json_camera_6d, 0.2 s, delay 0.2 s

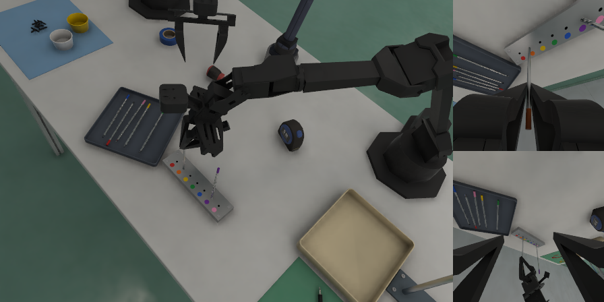R -63 -220 781, -8 90 42, 99 2 15, 66. L -93 -13 699, -58 52 63, 19 84 -52, 3. Camera 713, 14 -53 -84
{"right": {"position": [-0.063, -0.220, 0.781], "rotation": [-0.126, -0.429, 0.895, 0.988, 0.022, 0.150], "gripper": 0.066}, "left": {"position": [-0.093, -0.013, 0.699], "rotation": [0.791, 0.183, 0.584, 0.187, 0.836, -0.516], "gripper": 0.003}}

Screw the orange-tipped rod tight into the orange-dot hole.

{"right": {"position": [-0.063, -0.220, 0.781], "rotation": [-0.127, -0.430, 0.894, 0.988, 0.022, 0.151], "gripper": 0.066}, "left": {"position": [-0.092, -0.015, 0.701], "rotation": [0.712, 0.644, 0.280, -0.441, 0.720, -0.536], "gripper": 0.000}}
